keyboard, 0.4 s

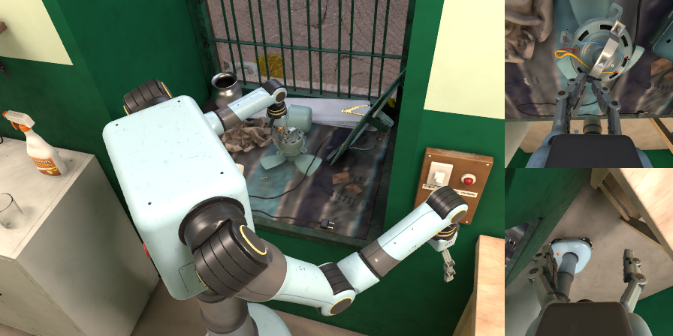R 324 1094 636, 0 100 0, 43 0 -90, 104. L -44 1208 1236, 1 100 0, 92 -1 -40, 10. Camera 1342, -9 73 67, 99 12 0

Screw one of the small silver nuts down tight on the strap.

L> r1 e1 z5
